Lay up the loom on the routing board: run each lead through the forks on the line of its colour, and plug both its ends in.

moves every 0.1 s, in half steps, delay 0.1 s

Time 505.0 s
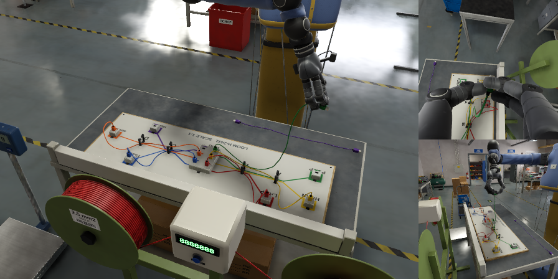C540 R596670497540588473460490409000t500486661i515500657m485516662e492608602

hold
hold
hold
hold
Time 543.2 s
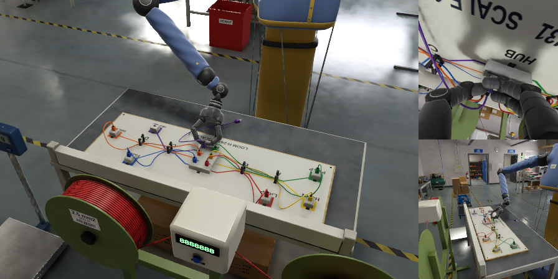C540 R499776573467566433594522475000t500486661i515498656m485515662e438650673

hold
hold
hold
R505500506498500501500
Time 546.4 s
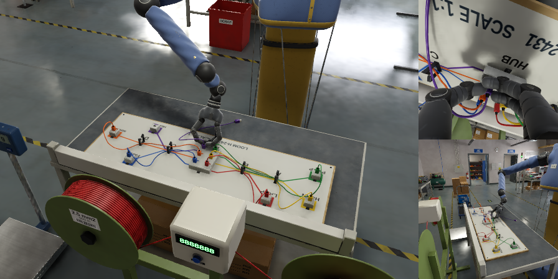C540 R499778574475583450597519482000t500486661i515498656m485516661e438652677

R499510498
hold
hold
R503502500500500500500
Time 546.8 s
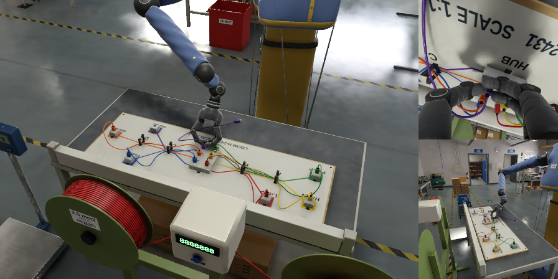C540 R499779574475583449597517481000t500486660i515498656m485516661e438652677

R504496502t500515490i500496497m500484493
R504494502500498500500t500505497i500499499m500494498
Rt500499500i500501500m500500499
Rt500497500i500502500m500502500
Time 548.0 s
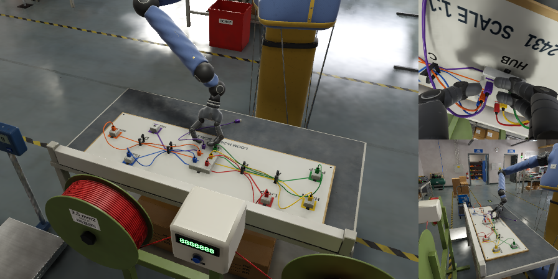C540 R499779574476583449597517482024t500477659i515520660m485527660e437652678

Rm500495500
Rm500496500
hold
Rt500497500i500504500m500501500
R504492505m500502500
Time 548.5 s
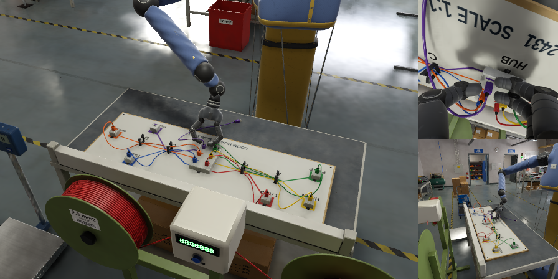C540 R499779574476583449597517482022t500477659i515521660m485522660e437652678

R505484511500502500500t500498500i500503500m500503500
R511470522
R516456535m500501500e491480514
R522440548503504498500e488472511
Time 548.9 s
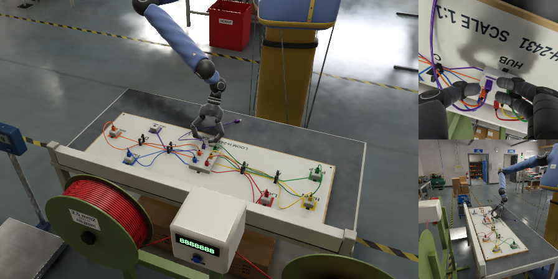C540 R501774578476583449597516481027t500475659i515524660m485524660e436651680

R531432557507508493500
R539432558514514485500
R542438561521520478500
R541450557527524473500
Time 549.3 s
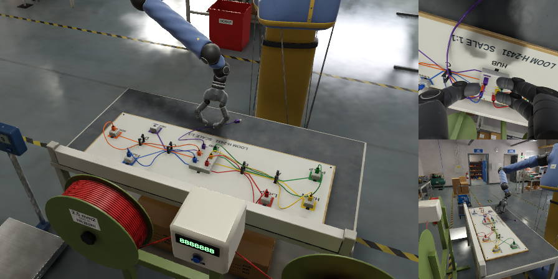C540 R508761590481588456597509475027t500475659i515524660m485524660e434646681

R539466551530528470500
R538484546531530468500
R536502546533530467500e497488500
R533514543531528465500e496490508
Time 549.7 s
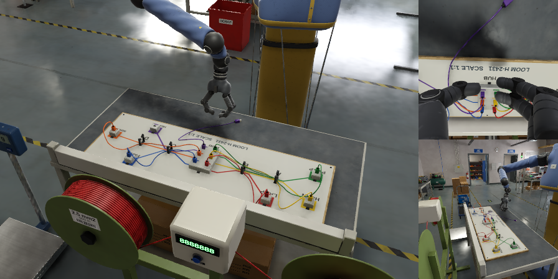C540 R516756601496597477590494457027t500475659i515524660m485524660e434642679

R531520539531528465500e495500516
R531524539531528465500
R531526539530528463500
R534530544529528464500
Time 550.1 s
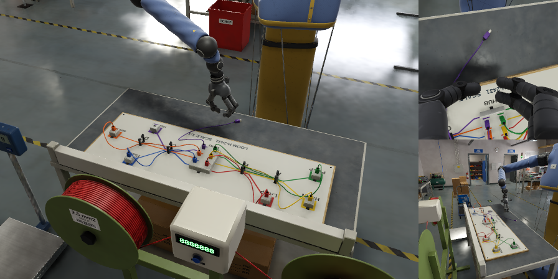C540 R523761610518598498576485437027t500475659i515524660m485524660e433642681

R538534549527526466500
R544542554525524470500
R549550564523522471500
R550556565518520474500
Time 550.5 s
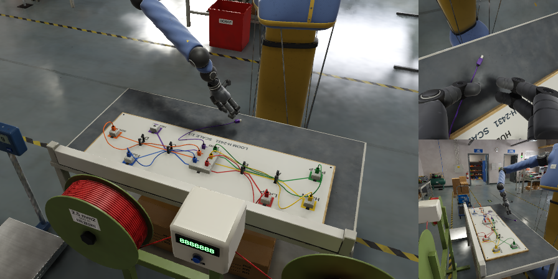C540 R532769621541591511559483421027t500475659i515524660m485524660e433646686

R545560559515516479500
R536556546509510486500e507528510
R522546531506508491500
R511530515
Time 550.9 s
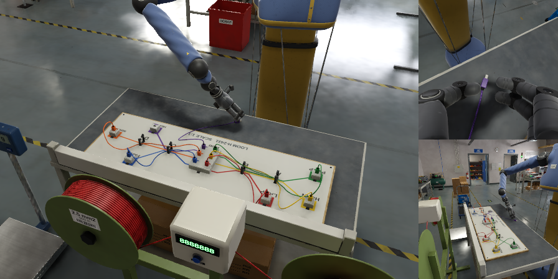C540 R541782633554583515548485414027t500475659i515524660m485524660e434654690

R506518508
R504508502500500500500
hold
hold
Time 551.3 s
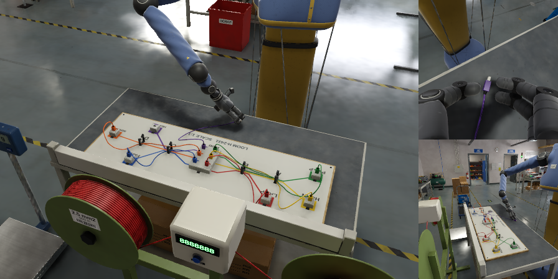C540 R542786634555582515547485413027t500475659i515524660m485524660e435656691

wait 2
R502498503500498500500t500502499i500499499m500499499
R505502506499496498500t500506497i500495498m500495498
R506506505499494498500t500503499i500498499m500498499
R505508504t500506497i500495498m500495498
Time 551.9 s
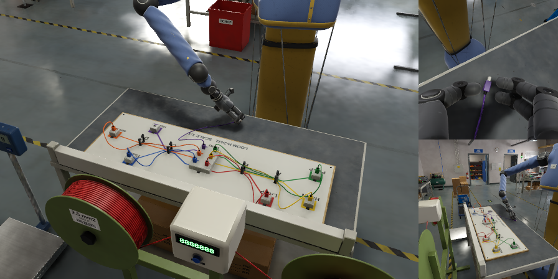C540 R542786634555582516548484414024t500476658i515523659m485523659e435657690

R504508502t500497502i500501501m500501501
R502508503t500502500i500498500m500497500
R501506502t500497503i500502502m500501502
R501508502
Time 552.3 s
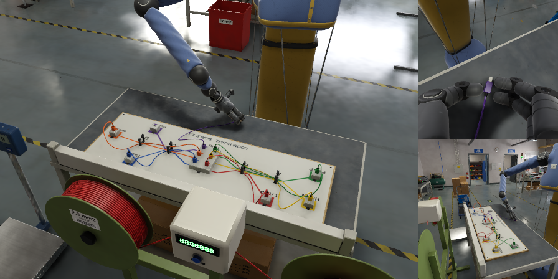C540 R543788635555582517549484415020t500478657i515521659m485521659e436658689

R501508502t500498501
R502508503
R504508502
R503510500
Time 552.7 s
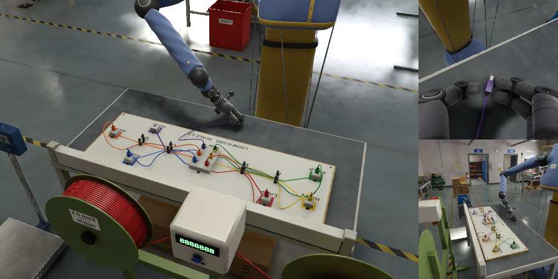C540 R542790635555582517549484414021t500477659i515522660m485521660e436659689

R501496502
Rm500502502
hold
hold
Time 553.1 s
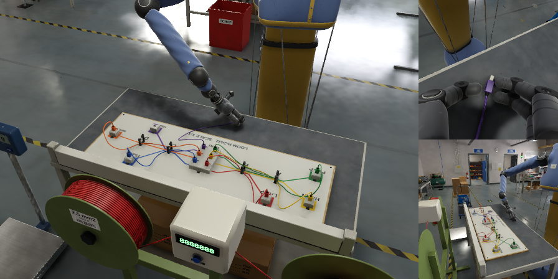C540 R542791635555582516549484415022t500477659i515522660m485521660e436659689

hold
hold
Rt500504500i500497500m500496500
Rt500505500i500495500m500495500
Rt500505500m500495500
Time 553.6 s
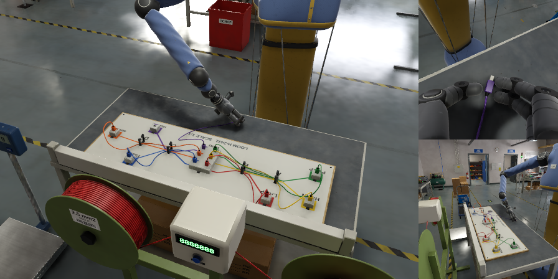C540 R543791635555582517549484414019t500479659i515521660m485520660e436659689

Rt500504500i500495500m500495500
Rt500503500i500495500m500495500
Rt500503500i500495500m500495500
Rt500503500i500495500m500495500
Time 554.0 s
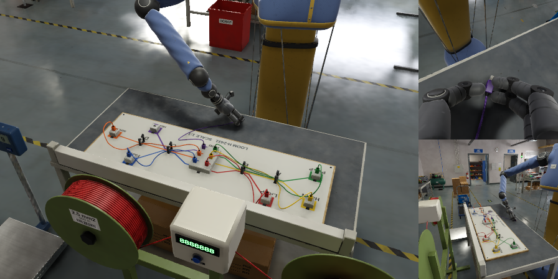C540 R543791635555582517549484415009t500483659i515515660m485515660e436659689

Rt500498500i500495500m500500499
Ri500495500
Rt500501499i500500499m500498499
Rt500505498i500499499m500496499
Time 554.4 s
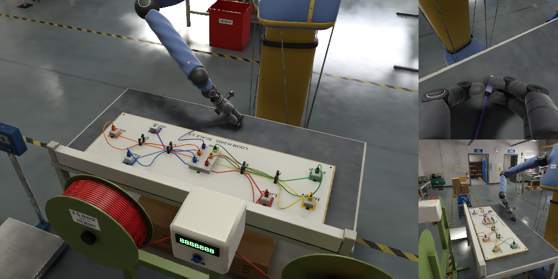C540 R543791635555582517549484415007t500482659i515509660m485514660e436659689

Rt500507497i500498498m500494498
Rt500505498i500498499
Ri500498499
Rt500503498i500501500m500496498
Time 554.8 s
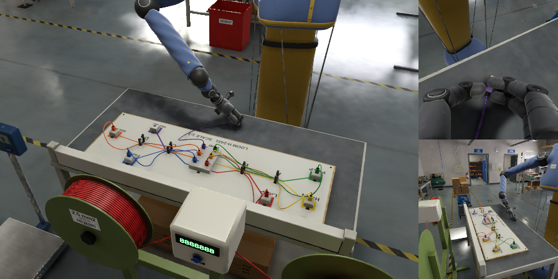C540 R542791635555582517549484414004t500485658i515508658m485514660e436659689

Ri500501500m500495498
hold
hold
R503494500t500505497i500498499m500494497
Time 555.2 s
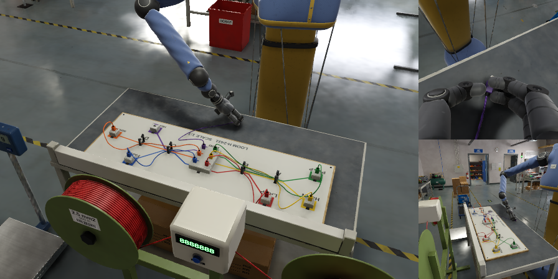C540 R542791635555582517549484414004t500485658i515509658m485514660e436659689

R503486500t500507497i500497499m500492497
R500474503498498501500
R495462504498496501500i500497499m500491496
R482450503494490502500t500507496m500490495
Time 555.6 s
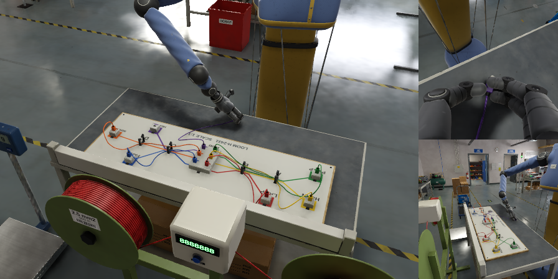C540 R542787635555582517550484415002t500485659i515506658m485515661e436658690

R465442506491482504500
R444440511486470508500i500499500m500489495
R425444512481460511500t500509495i500498499m500488494
R419446514478456514500t500511494i500497498m500487493
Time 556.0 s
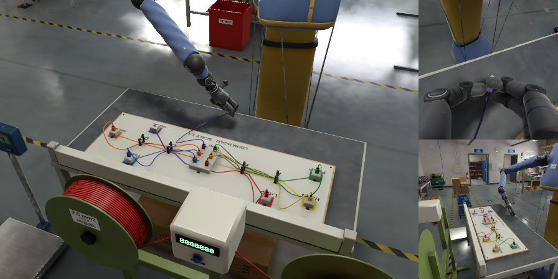C540 R532775636548586517565479427002t500485659i515505657m485515661e432649694

R416446514477452516500t500512493i500496498m500485492
R415446515479450518500t500513492i500496498m500484491e484446529
R417448515480452520500t500515491i500496498m500482490e487450529
R420450516481452521500t500515490i500496498m500481489
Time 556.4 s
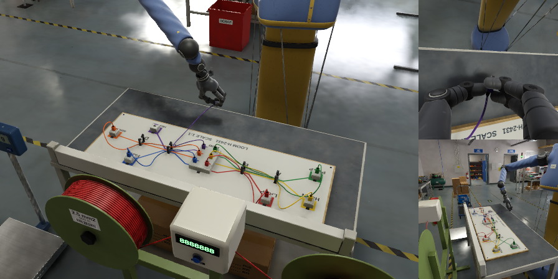C540 R513764639531594516588478458000t500486659i515501655m485515661e427637702

R423452516482450523500t500516490i500495498m500480489
R423452514483450525500
R423452514484452526500
R423454516484452526500t500516490m500478488
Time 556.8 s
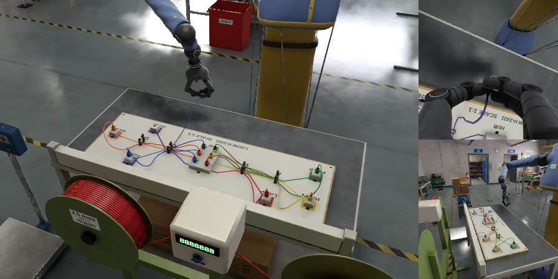C540 R495754642511599509599490495000t500487659i515500656m485515662e425628711

R421456518487452527500
R416458524490454527500
R409462531491456529500
R403468540494458529500
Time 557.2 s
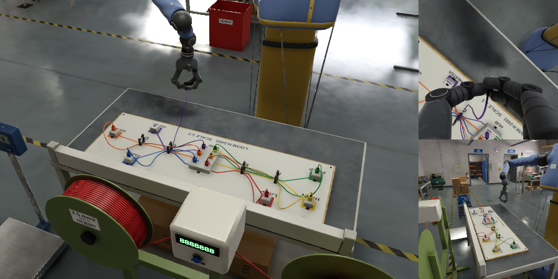C540 R476746646490600500595509530000t500487660i515500656m485515662e424621723

R396474548500460530500
R391478554502462530500
R388480557504464529500
R389480558503466528500e518448603
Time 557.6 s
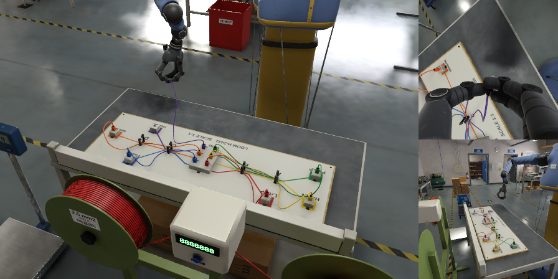C540 R452741656470595493578528556000t500487660i515500656m485515662e424612741

R389480558504466526500e524450604
R390482550505468524500e525452593
R390488535506470523500e525460576
R394496507506472518500t500517489i500495497m500477486
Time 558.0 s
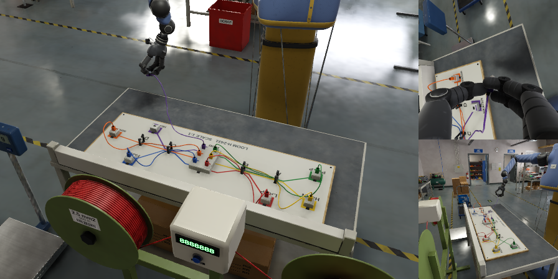C540 R427737667456589488556537574000t500487660i515500656m485515662e429601761

R400506478506476515500
R404514449507480513500
R408522424507482510500
R412526416506484508500
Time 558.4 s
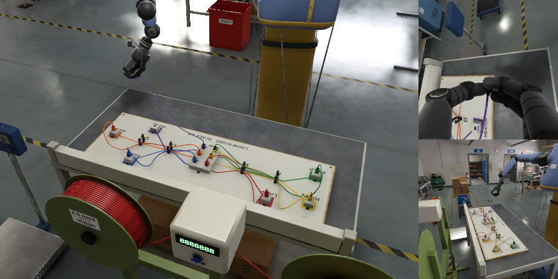C540 R404740660449585485538537585000t500487660i515499656m485515662e430600763

R417528419507486507500
R429528436507488507500
R440530455505492506500
R455534479502496506500
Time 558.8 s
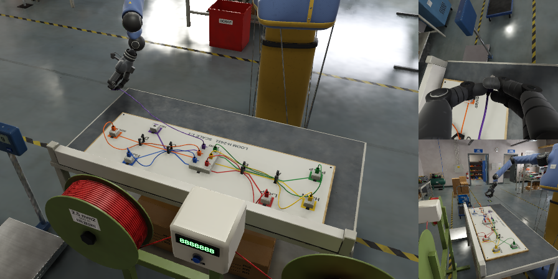C540 R386747645447584486528533590000t500487660i515499656m485515662e426608750

R467538499502498506500
R475538510501500504500
R481534511500502503500
R490526510501502502500
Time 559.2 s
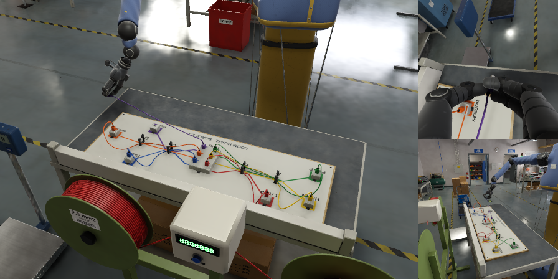C540 R379755644445582487526532591000t500487660i515499656m485515662e425612743

R493516507t500515492i500496498m500478487
R496506505t500513493i500498499m500479488
Rt500511494i500499500m500481489
Rt500512492i500498498m500480487
